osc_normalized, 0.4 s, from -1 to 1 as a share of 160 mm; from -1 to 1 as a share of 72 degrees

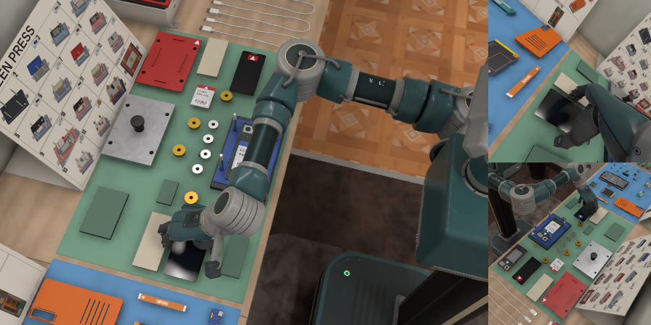R 530 156 30, -6 -1 -100, 100 0 -6, 83, tips 15 -2 125, 24 96 125, 6 96 125, -10 40 66, -22 39 59. Base. Camera 351 498 1051, 11 -48 -87, -97 -26 2

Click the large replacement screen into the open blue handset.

[0.021, 0.001, -0.014, 0.000, 0.000, 0.000, -0.73, 0.000, 0.000, 0.000, 0.000, 0.000, 0.000, 0.000, 0.000, 0.000, 0.000, 0.000, 0.000, 0.000, 0.000, 0.000, 0.000, 0.000, 0.000]
